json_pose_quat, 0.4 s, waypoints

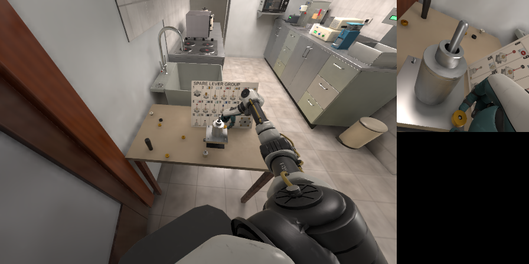R 499 -469 94, -8 17 -98, 78 63 4, 14, tips 15 25 125, 15 66 124, 7 43 74, -10 40 66, -22 39 60. Base. Head -29 46. Camera 84 -45 672, 58 -33 -75, -48 -88 2
{"arm": {"position": [0.499, -0.469, 0.094], "rotation": [0.074, -0.426, -0.900, -0.057], "gripper": 0.014, "thumb": [0.015, 0.025, 0.125], "index": [0.015, 0.066, 0.124], "middle": [0.007, 0.043, 0.074], "ring": [-0.010, 0.040, 0.066], "little": [-0.022, 0.039, 0.060]}, "base": [0.000, 0.000, 0.000], "head": [-0.499, 0.800]}

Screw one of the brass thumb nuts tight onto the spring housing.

{"arm": {"position": [0.500, -0.468, 0.096], "rotation": [0.078, -0.322, -0.942, -0.047], "gripper": 0.013, "index": [0.014, 0.066, 0.125], "middle": [0.006, 0.044, 0.073]}}
